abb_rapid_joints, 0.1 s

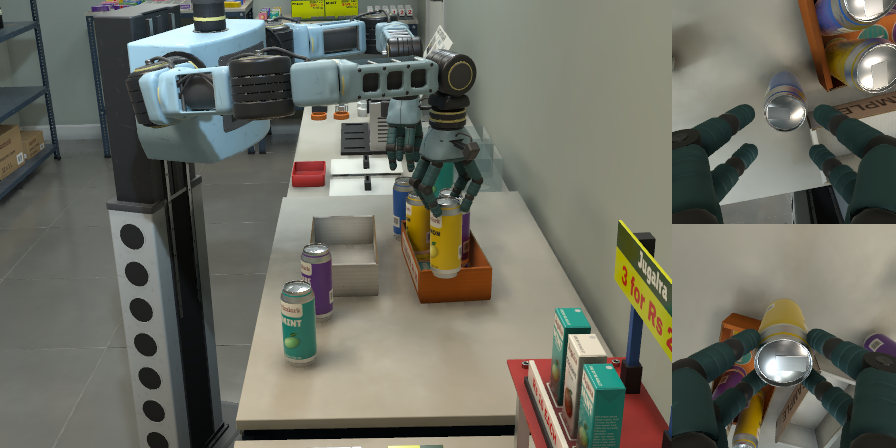R joints 102 30 -101 76 -79 88 3, 553 -154 210, 0 0 -100, -75 -66 1, 35, tips 19 -26 130, 19 25 131, -19 21 130, -19 -22 130. L joints 91 55 -89 124 -89 91 -18, 392 173 177, 0 0 -100, 6 -100 0, 45, tips 19 30 131, 19 -31 131, -19 -31 131, -19 30 131. Torso joints 682. Base. Camera 849 -1466 699, -33 87 -36, 94 34 -3
T_ROB_R: MoveAbsJ [102.3,30.1,-101.0,76.4,-78.7,88.1,3.5], vmax, fine, tool0;
T_ROB_R: g_MoveTo 34.7;
T_ROB_R: Set_thumb [19.0,-25.6,130.1];
T_ROB_R: Set_index [18.6,25.3,130.6];
T_ROB_R: Set_middle [-18.6,21.4,129.9];
T_ROB_R: Set_ring [-18.6,-22.2,129.9];
T_ROB_L: MoveAbsJ [90.9,55.3,-89.3,123.8,-89.2,90.9,-18.0], vmax, fine, tool0;
T_ROB_L: g_MoveTo 44.8;
T_ROB_L: Set_thumb [18.9,30.4,131.4];
T_ROB_L: Set_index [18.6,-30.6,131.3];
T_ROB_L: Set_middle [-18.6,-30.6,131.0];
T_ROB_L: Set_ring [-18.6,30.1,130.5];
Set_torso [682.0];
Set_base [0.0,0.0,0.0];

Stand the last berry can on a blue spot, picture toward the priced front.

T_ROB_R: MoveAbsJ [100.7,12.9,-100.0,61.5,-77.5,88.2,18.6], vmax, fine, tool0;
T_ROB_R: g_MoveTo 19.8;
T_ROB_R: Set_thumb [18.9,-12.0,126.4];
T_ROB_R: Set_index [18.6,1.4,121.5];
T_ROB_R: Set_middle [-18.6,3.1,123.4];
T_ROB_R: Set_ring [-18.6,-2.5,122.7];
T_ROB_L: MoveAbsJ [90.9,55.4,-89.3,123.9,-89.2,90.8,-18.0], vmax, fine, tool0;
T_ROB_L: g_MoveTo 44.3;
T_ROB_L: Set_middle [-18.6,-30.3,131.1];
T_ROB_L: Set_ring [-18.6,29.8,130.6];
